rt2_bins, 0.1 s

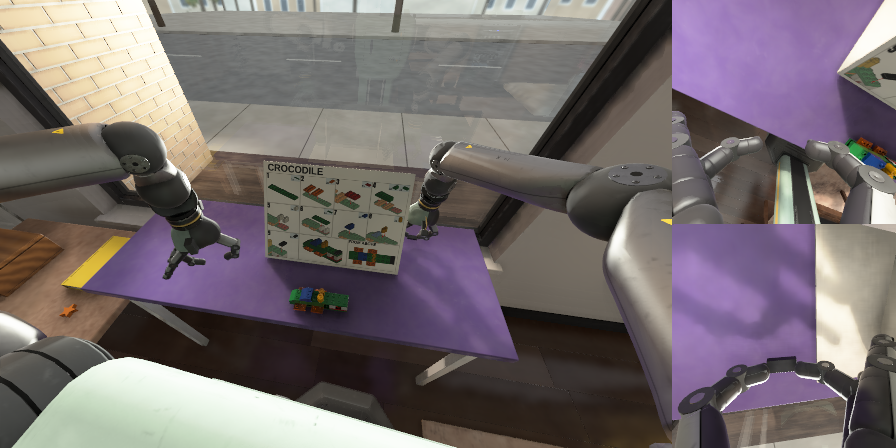R 653 -126 28, 0 7 -100, -3 100 7, 25, tips 0 -24 129, 23 96 135, 0 19 131, -23 91 138. L 375 381 131, -1 0 -100, 46 -89 0, 43, tips 0 31 129, 23 -102 129, 0 -30 131, -23 -102 129. Base. Camera 132 19 610, 66 14 -74, 21 -98 0

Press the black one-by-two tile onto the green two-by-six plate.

0 128 128 128 128 128 128 234 128 128 128 128 128 128 128 128 128 128 128 128 128 128 128 128 128 128 167 128 128 128 128 128 128 128 128 128 128 128 128 128 128 128
